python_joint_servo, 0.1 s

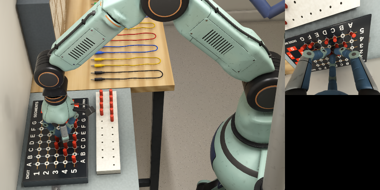R joints -18 34 94 -3 45 -47, 496 164 76, 0 0 -100, 40 92 0, 11, tips 0 -14 145, 11 7 145, -11 7 145. Torso joints 288. Base. Camera 57 838 1036, 20 -67 -72, -96 -29 1
arm.servo_j([-0.311, 0.590, 1.648, -0.049, 0.792, -0.820])
arm.gripper.move(0.011)
arm.move_thumb(0.000, -0.014, 0.145)
arm.move_index(0.011, 0.007, 0.145)
arm.move_middle(-0.011, 0.007, 0.145)
torso.move(0.288)
base.move(0.000, 0.000, 0.000)

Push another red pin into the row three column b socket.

arm.servo_j([-0.253, 0.509, 1.798, -0.044, 0.724, -0.879])
arm.gripper.move(0.017)
arm.move_thumb(0.000, -0.016, 0.146)
arm.move_index(0.014, 0.008, 0.146)
arm.move_middle(-0.014, 0.008, 0.146)
